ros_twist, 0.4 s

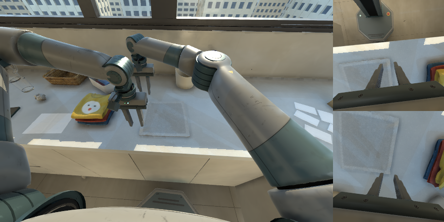R 657 193 100, 0 0 -100, -9 100 0, 39. L 425 179 100, 0 0 -100, -9 100 0, 39. Base. Head 6 48. Camera 134 11 521, 67 7 -74, 10 -99 0

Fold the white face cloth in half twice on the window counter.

right_twist: {linear: {x: 0.003, y: -0.029, z: -0.067}, angular: {x: 0.00, y: 0.00, z: 0.02}}
right_gripper: {position: 0.039}
left_twist: {linear: {x: 0.014, y: -0.032, z: -0.066}, angular: {x: 0.00, y: 0.00, z: 0.00}}
left_gripper: {position: 0.039}
cmd_vel: {linear: {x: 0.000, y: 0.000}, angular: {z: 0.000}}
head: {pan: 0.00, tilt: 0.00}
